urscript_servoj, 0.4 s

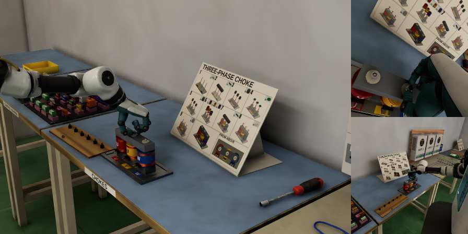R joints -10 59 82 38 -44 37, 388 -631 102, -1 0 -100, 85 -53 0, 5, tips 17 33 107, 18 61 108, 6 44 73, -10 41 65, -22 40 58. Torso joints 447. Base. Camera -654 -1461 663, 78 51 -35, 54 -84 -1
servoj([-0.1782, 1.0300, 1.4341, 0.6702, -0.7663, 0.6382])
rq_move(243)
set_thumb([0.017, 0.033, 0.107])
set_index([0.018, 0.061, 0.108])
set_middle([0.006, 0.044, 0.073])
set_ring([-0.010, 0.041, 0.065])
set_little([-0.022, 0.040, 0.058])
set_torso([0.447])
set_base([0.000, 0.000, 0.0000])

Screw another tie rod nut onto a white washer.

servoj([-0.0995, 1.1024, 1.2983, 1.2848, -0.7181, -0.2436])
set_middle([0.006, 0.044, 0.074])
set_little([-0.021, 0.040, 0.058])
set_base([0.000, 0.000, 0.0001])
